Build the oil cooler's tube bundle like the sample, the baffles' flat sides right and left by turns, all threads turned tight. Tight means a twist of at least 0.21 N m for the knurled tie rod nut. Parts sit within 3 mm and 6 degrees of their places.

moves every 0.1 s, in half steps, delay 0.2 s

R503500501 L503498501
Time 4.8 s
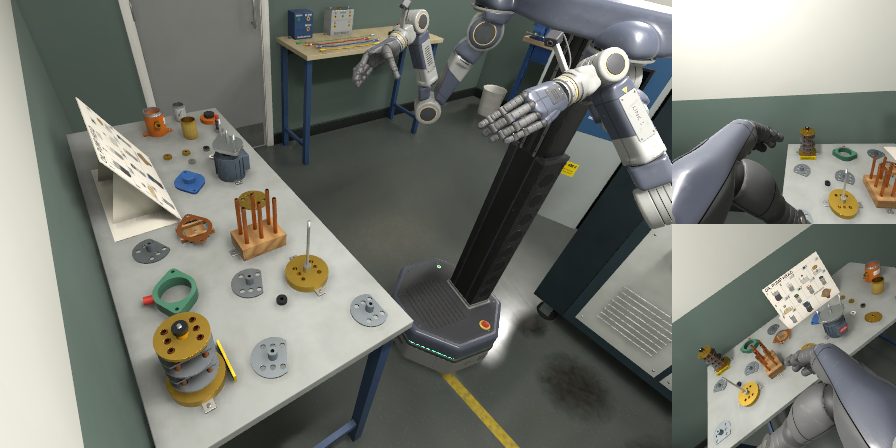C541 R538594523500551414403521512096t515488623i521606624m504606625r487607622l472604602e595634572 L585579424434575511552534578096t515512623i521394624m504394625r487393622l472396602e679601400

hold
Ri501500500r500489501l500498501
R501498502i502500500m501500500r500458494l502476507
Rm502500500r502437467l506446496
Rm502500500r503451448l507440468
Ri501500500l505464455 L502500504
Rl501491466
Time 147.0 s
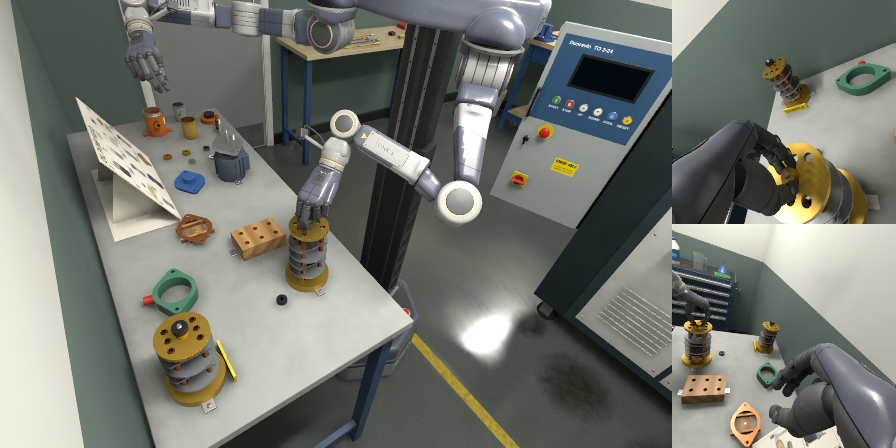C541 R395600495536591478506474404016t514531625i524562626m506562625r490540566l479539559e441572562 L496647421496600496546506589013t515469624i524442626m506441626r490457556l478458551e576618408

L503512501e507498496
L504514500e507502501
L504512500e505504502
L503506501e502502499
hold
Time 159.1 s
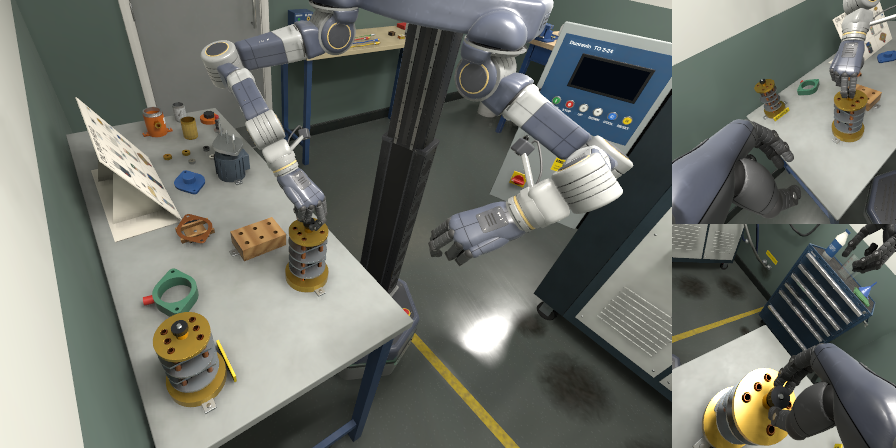C541 R496647421500600500582500442020t515529625i524564625m507564625r490543556l478542551e435585501 L563615373491594533597500524028t515475625i524432626m506431626r490460566l478461560e643591414

Re535574511
Re539570507
Re543566505
Re546562502
Re551558499
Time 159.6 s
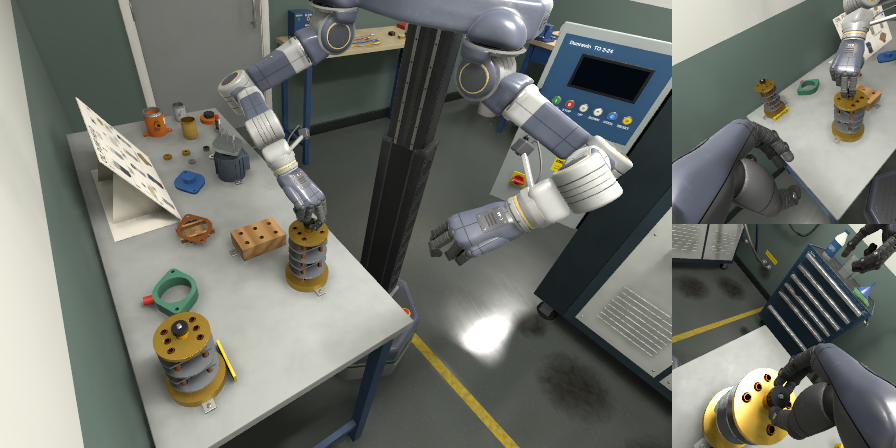C541 R496647421501600500581499442020t515529625i524565625m507565625r490543556l478542551e443605505 L563615373491594533597500525028t515475625i524432626m506431626r490460566l478461560e643591414

Rt502512497i499493498m499494498e541544497
Rt502511497i499494498
Rt503512497i499493498
Rt503511497i499494498
Rt502512497i499493498m500493498
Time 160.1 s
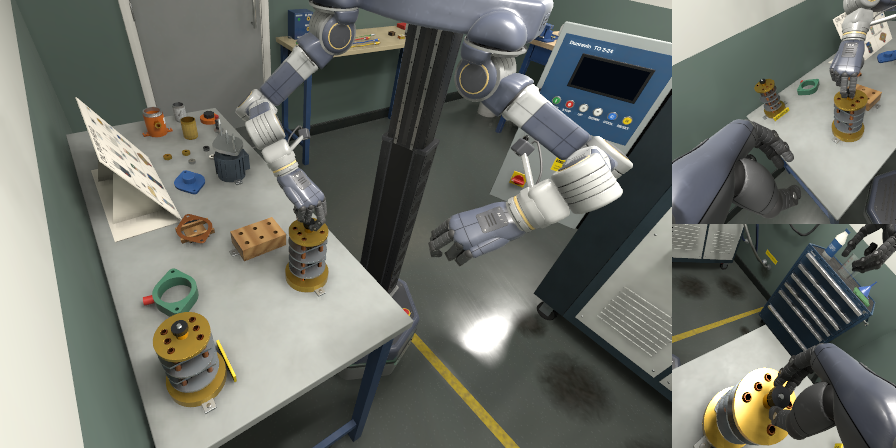C541 R496647421500600500581500442020t514529625i524565625m506565625r490543556l478541551e453618505 L563616373491594533597500525028t515475625i524432626m506431626r490460566l478461560e643591414

Rt502514496i499492498m500492497
R500498504500504500500t503517495i498491497m500491496
R502500504500508500500
R502500504500530500500i498490497
R501500502500566500500i499491498
R502500504500588500500
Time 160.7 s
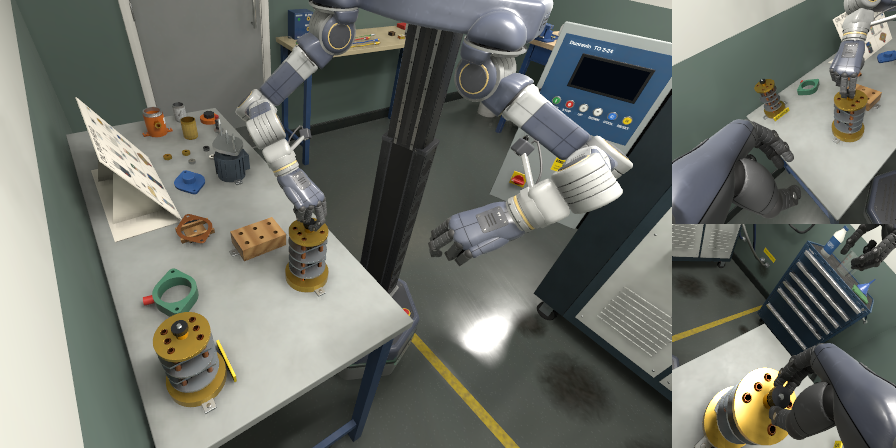C541 R496647421500600500580500440019t514530624i523564625m506564625r490543556l478542551e453618506 L563615373491594533597500524028t515475625i524432626m506431626r490460566l478461560e643591414

R502500504498594501500
R501500502500596500500
R501500502500596500500
R501500502500596500500
R500500500501596502500
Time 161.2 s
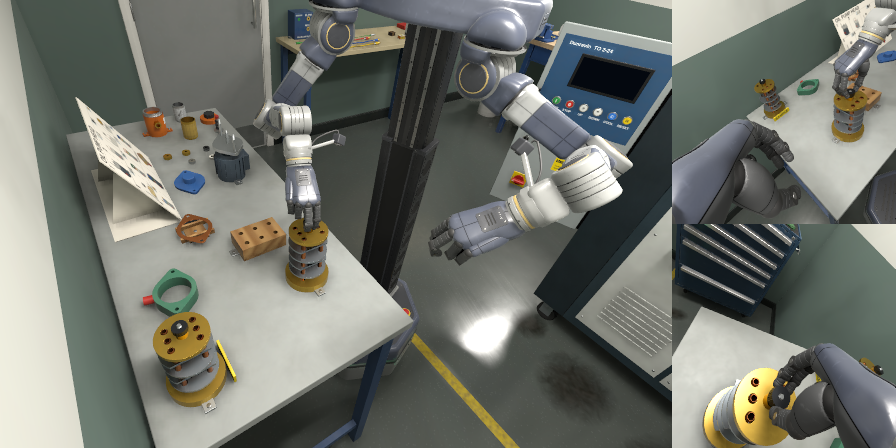C541 R496647422500600500516500401019t514530624i524564625m506564625r490543556l478541551e465628513 L563615373491594533597500525028t515475625i524432626m506431626r490460566l478461560e643591414

R500500500501596502500
R500500500499596503500m500492497e524490427
R500500500499574503500t502508498i499496499m500496499
R500500500499538503500t501500500i500501500m500501500
R498500501500512500500t501499500i500502500m500502500
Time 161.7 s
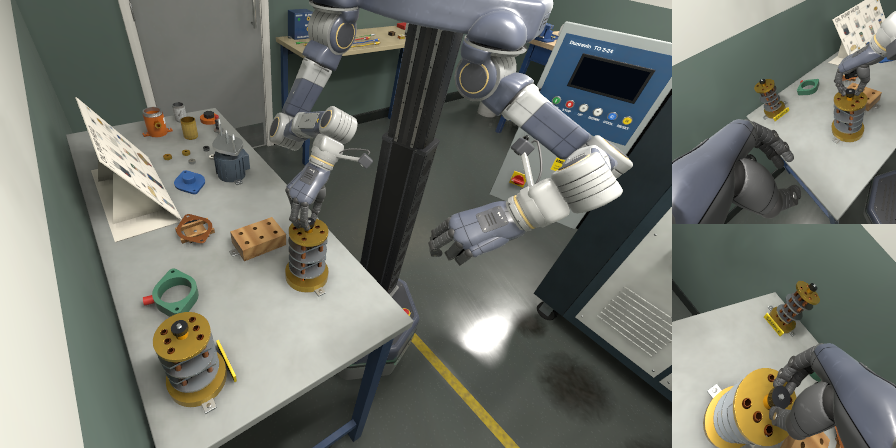C541 R496648422501600500433501426019t514529625i524564625m506564625r490543556l478542551e476631501 L563615373492594533597500525028t515475625i524432626m506431626r490460566l478461560e643591414

R499500503500498500500t501498500i500503500m500503500
R499500503500468500500t501497500i500504500m500504500
R499500503500430500500t501494500i500506500m500505500r500498502l500499502e479508556
R498500505500406500500t501496500r500499504l500499503
R498500505500400500500r500498507l501497504
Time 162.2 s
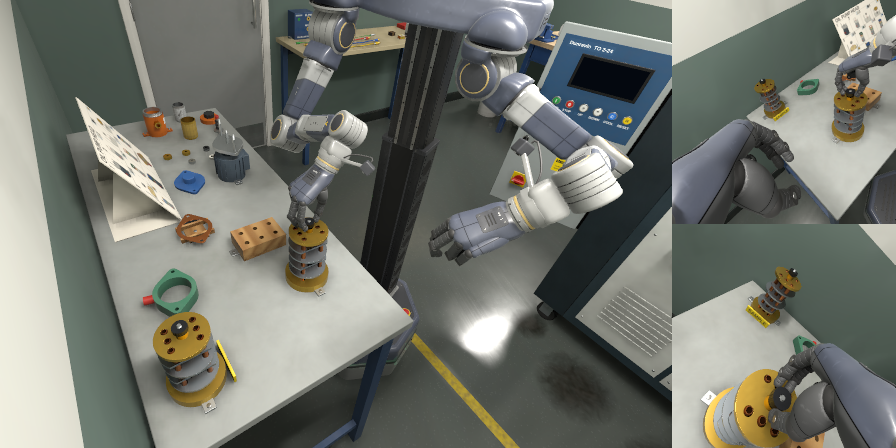C541 R496648421500600500428500431026t514526625i524567625m506568625r490543556l478542551e477631499 L563615373491594533597500524028t515475625i524432626m506431626r490460566l478461560e643591414

R499498503500400500500m501501500l501499505e458488541
R501498502500400500500r500500503
R499500503499400498500r500500502l500501503
R499500503499400498500r500500502l500500502
R499498503499400498500
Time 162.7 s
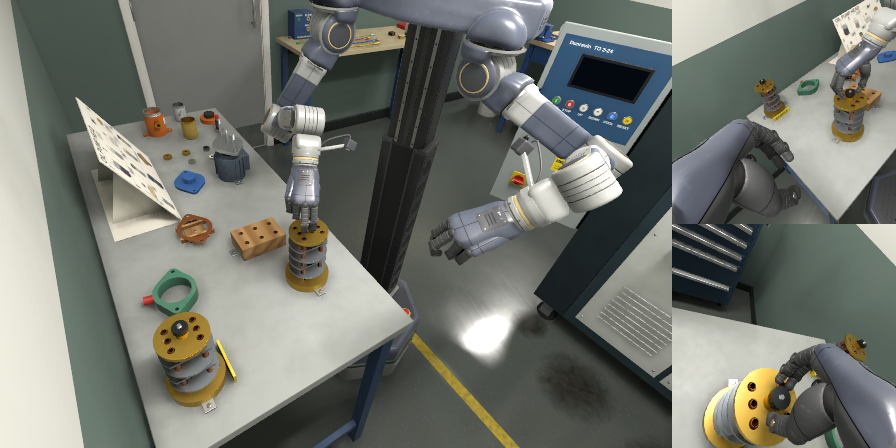C541 R496648421499600501510501401034t515522625i524571625m506571625r490541563l479539557e467629512 L563615373491594533597500525028t515475625i524432626m506431626r490460566l478461560e643591414

R499498503499398498500r500500501
R499498503499398498500r500499501l501500501
R498496501500400500500
R500498500500400500500
R501498502499400498500t500502500i500499500m500499500e499442409
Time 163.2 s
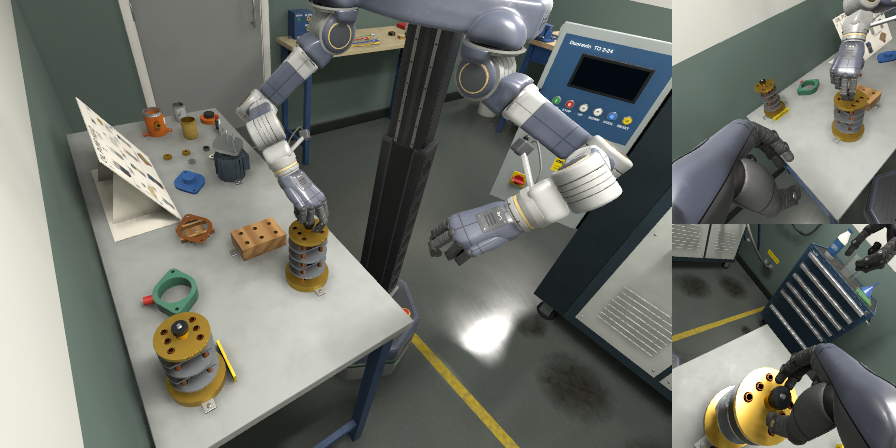C541 R496648422500600500587500451034t515522625i524571625m507572625r490541565l479539559e453616503 L563615373491594533597500525028t515475625i524432626m506431626r490460566l478461560e643591414

R502498504499400498500t500506500i500495500m500495500
R500498504500400500500t500506500
R499498503500424500500t500506500i500495500m500495500
R501498502500460500500t500505500i500495500m500495500
Rt500500499i500494500m500495500
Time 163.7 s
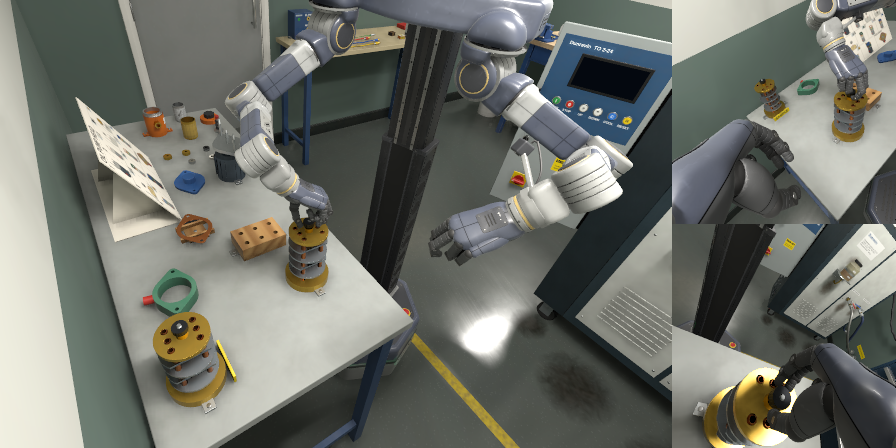C541 R496648421500600500591500542026t515527625i524567625m507568625r490540566l479539560e454602479 L563615373492594533597500524028t515475625i524432626m506431626r490460566l478461560e643591414

R498500505498504501500t500502499i499498500m500499500
R497500504498534501500t500510498i499497499m500498499r500500499l500500499e484510526
R496500502500570500500t501517496i499495498m499495498r500500497l500500497
R499500503500594500500t503520494i499491497m499492496
R500500504500600500500r500500497l501500497e483552590
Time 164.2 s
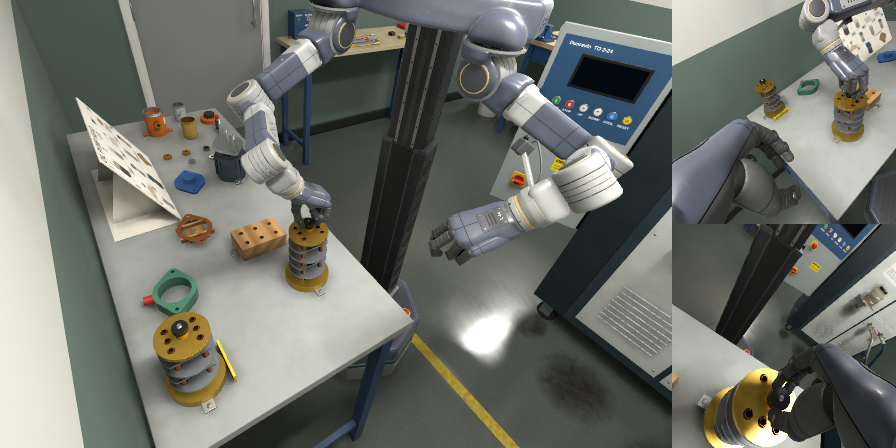C541 R496648421500600500588500548021t514528624i524565626m507565626r490540566l479539559e455600478 L563615373491594533597500525028t515475625i524432626m506431626r490460566l478461560e643591414

R500500504499600498500i498490497m500492497r500500497
R502500504500600500500l501501498
R502500504500600500500r500500497l500500498e514548576
R501500502500600500500
R501500502500600500500i498490497r500501497l500500498
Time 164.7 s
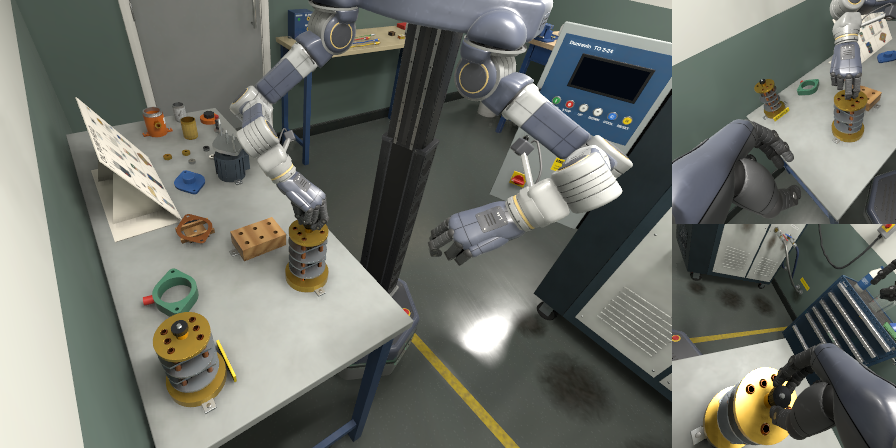C541 R496648421500600500592500460019t514531624i525565626m506564625r490540561l479540555e452614501 L563615373491594533597500525028t515475625i524432626m506431626r490460566l478461560e643591415

R501500502500600500500
R501500502500600500500
R501500502500600500500t504518495r499501499l500501499
R501500502501600502500
R500500500501602502500
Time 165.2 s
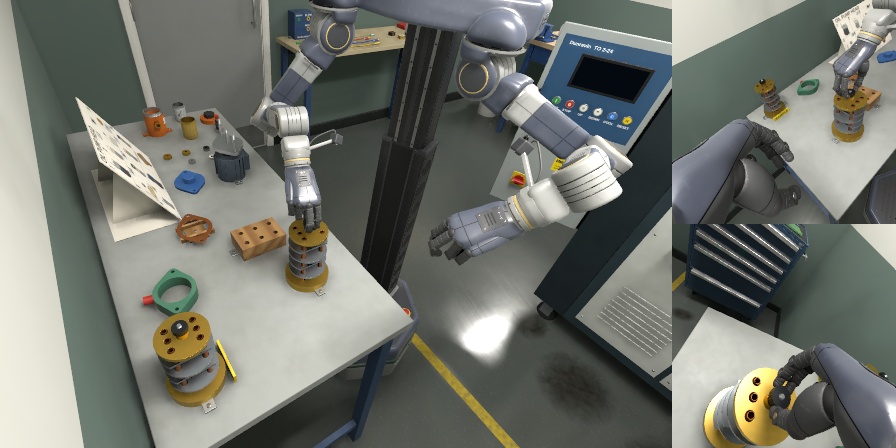C541 R496648422501600500521500402019t514530624i524564625m506563625r490541558l479540553e463627513 L563615373491594533597500525028t515475625i524432626m506431626r490460566l478461560e643591414

R500500500501602502500r500501499l500501499e532500435
R499500503501600502500
R498500501501576502500t502509498i499496499m500497499
R500500500501542502500t500499500i500501500m500501500r500499501l500499501
Rt500498500i500502500m500502500
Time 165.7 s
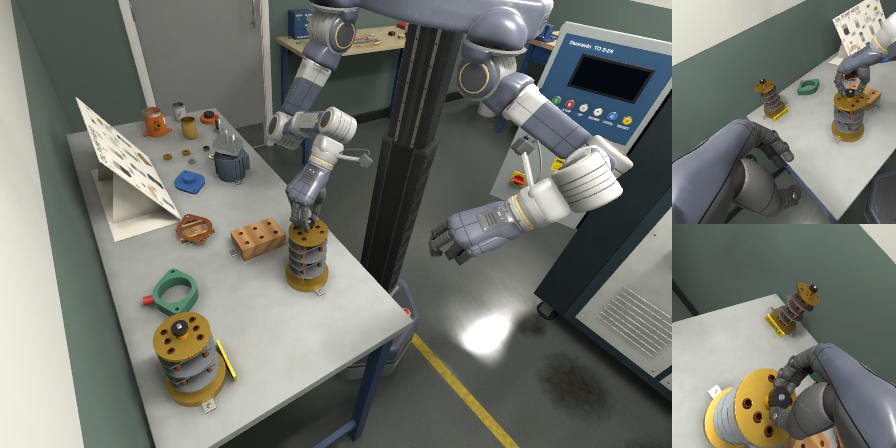C541 R496648421501600499433500425019t514530625i524564625m506563625r490542556l478542551e475631501 L563615373492594533597500525028t515475625i524432626m506431626r490460566l478461560e643591414

R499500503503496501500t501498500i500503500m500503500
R500500504503466501500t502497500i500504500m500504500e484502522
R500500504500430500500t502494500i500506500m500505500r500500502l501500502
R498500505500408500500t501496500i500504500m500504500r500498503l501498503e473506570
R498500505500400500500m500503500r500499505l501499505
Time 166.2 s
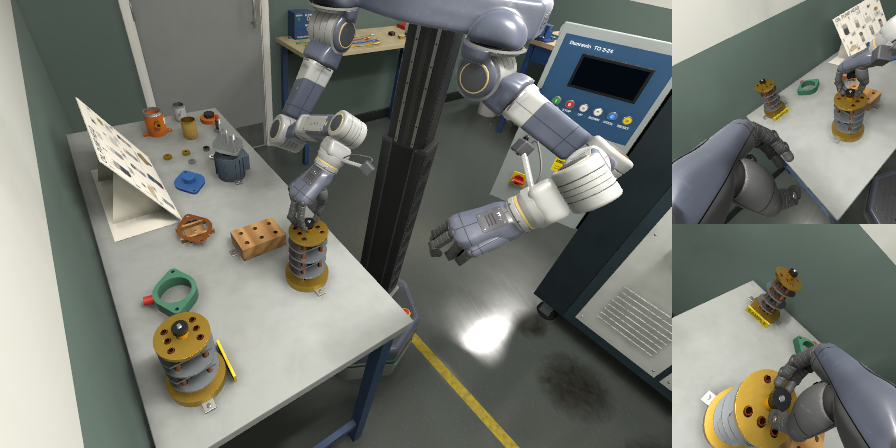C541 R496648421500600500428500431026t514526625i524567625m506567625r490541557l478541552e476630499 L563616373491594533597500525028t515475625i524432626m506431626r490460566l478461560e643591414

R499500503500398500500
R501500502500398500500l500500503e442472523
R499500503500400500500t500501500r500500502
R497500504500400500500r500500502l500500502
R499500503501400497500r500500502
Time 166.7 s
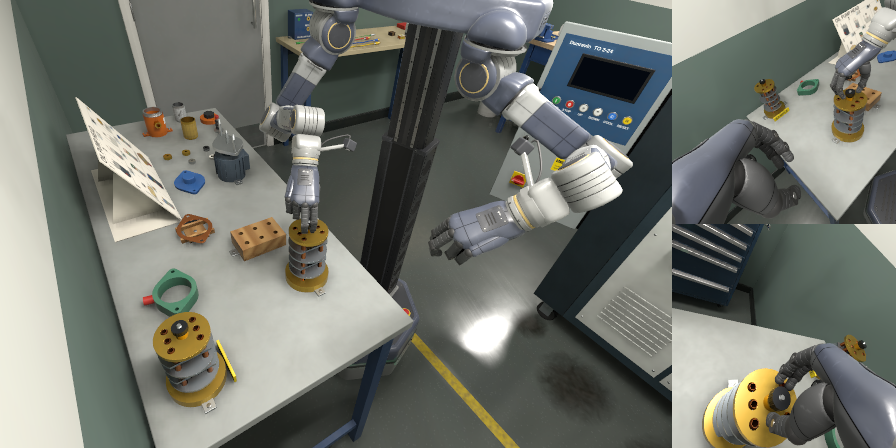C541 R496648421500600500501500400034t515522625i524571625m506571625r490540563l479539557e465628513 L563615373491594533597500525028t515475625i524432626m506431626r490460566l478461560e643591414

R499498503501400497500r500500502
R499498503499398498500
R501498502500398500500
R501498502500400500500
R501498502500400500500t500502500i499499500m500499500
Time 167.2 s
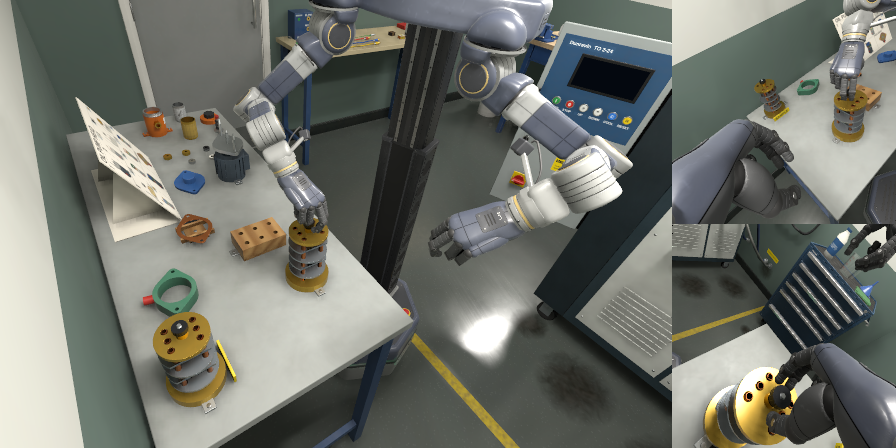C541 R496648422500600500587500451034t515523625i524571625m506571625r490540566l478539560e451615503 L563615373491594533597500524028t515475625i524432626m506431626r490460566l478461560e643591414

R501498502499400498500t500507500i499495500m500495500e516444407
R499498503500400500500
R499498503500424500500t500506500i500495500m500495500
R502498504500460500500t500500499i500495500m500495500
R500498504500486500500i500495500m500495500
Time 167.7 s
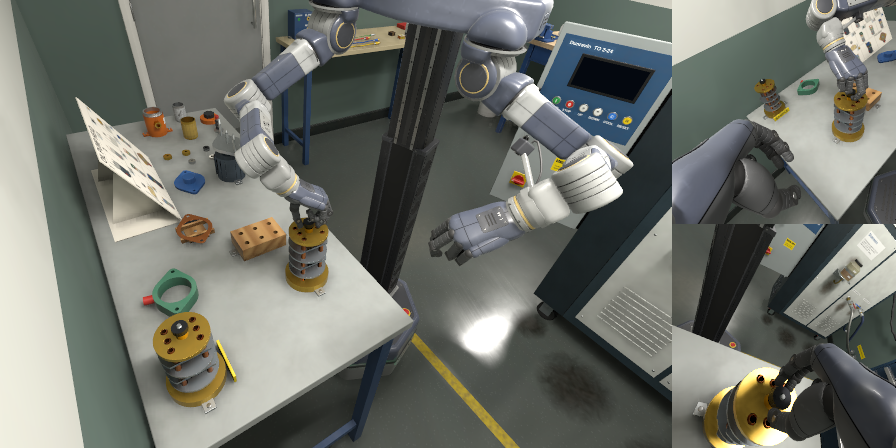C541 R496648421500600500591500542025t515527625i523567625m506567625r490540566l478539560e453601479 L563615373492594533597500525028t515475625i524432626m506431626r490460566l478461560e643591415

Ri500500499m500495500
Rt500503499i500498499m500500499
Rt501510498i499495498m500498498r500501499l501500499
Rt501514497i499492499m500495498r500500497l501500497
R499500503500502500500m500494498
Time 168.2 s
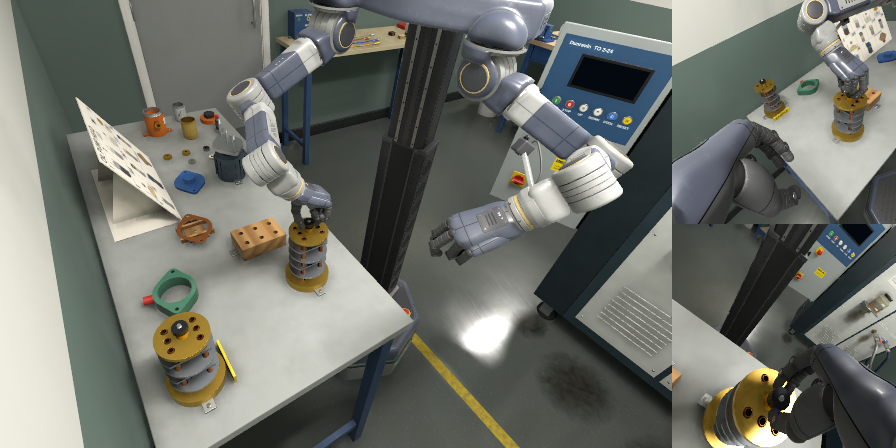C541 R497648421500600500582500558022t515527624i524565625m506563626r490540566l478539560e456598475 L563615373491594533597500525028t515475625i524432626m506431626r490460566l478461560e643591415

R500500504498506501500t501511497i499492498r500500497l501500497
R500500504498532501500t502511497r500500497
R497500504500570500500t502512497r500500497l500500498e473530556
R497500504500594500500r500500497l500500498
R497500504500600500500t503514497m500494498l500500498
